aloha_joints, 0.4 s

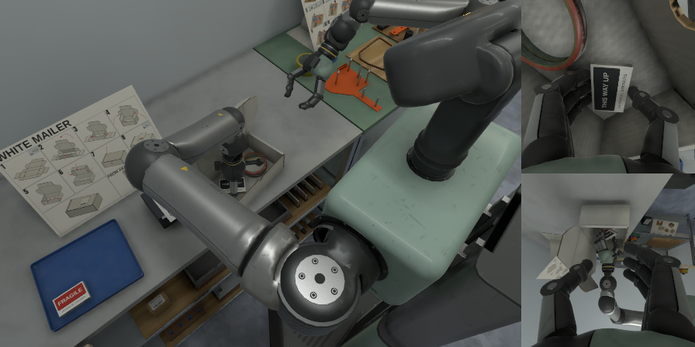R joints 94 77 -98 109 -54 34 -53, 488 -261 221, 8 72 -69, -99 -3 -14, 46, tips 0 -33 145, 23 31 147, 0 31 146, -23 31 147. L joints 92 8 -117 90 -63 -4 131, 512 17 24, 8 1 -100, -75 66 -5, 53, tips 0 38 145, 23 -33 147, 0 -33 147, -23 -32 147. Torso joints 772. Base. Camera 37 375 961, 39 -40 -83, -73 -68 -2
[1.599, 0.142, -2.048, 1.575, -1.098, -0.063, 2.287, 0.42, 0.000, 0.038, 0.145, 0.023, -0.033, 0.147, 0.000, -0.033, 0.147, -0.023, -0.032, 0.147, 1.638, 1.351, -1.704, 1.903, -0.939, 0.597, -0.931, 0.36, 0.000, -0.033, 0.145, 0.023, 0.031, 0.147, 0.000, 0.031, 0.146, -0.023, 0.031, 0.147, 0.772, 0.000, 0.000, 0.000]

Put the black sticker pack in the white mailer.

[1.695, 0.187, -1.969, 1.667, -1.190, -0.005, 2.328, 0.54, 0.000, 0.046, 0.145, 0.023, -0.041, 0.147, 0.000, -0.041, 0.147, -0.023, -0.041, 0.147, 1.638, 1.352, -1.703, 1.905, -0.939, 0.596, -0.931, 0.36, 0.000, -0.032, 0.145, 0.023, 0.031, 0.147, 0.000, 0.030, 0.147, -0.023, 0.030, 0.147, 0.772, 0.000, 0.000, 0.000]
